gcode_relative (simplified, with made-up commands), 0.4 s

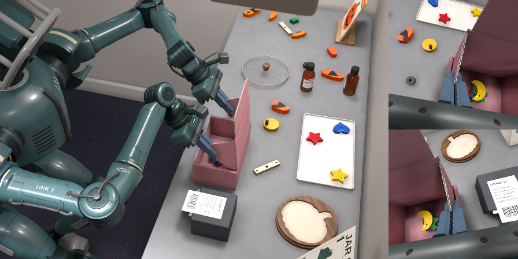R 544 43 128, 66 -2 -75, -3 -100 -1, 2. L 549 219 129, 66 0 -75, 0 -100 0, 2. Base. Camera 720 -854 1127, -17 68 -71, 97 25 1

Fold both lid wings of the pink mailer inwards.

T1 G91 G1 X-12.4 Y0.1 Z-17.0 A-0.4 B-14.9 C0.2 S0.3
T2 G91 G1 X-12.5 Y0.5 Z-17.0 A-0.6 B-14.7 C0.1 S0.0
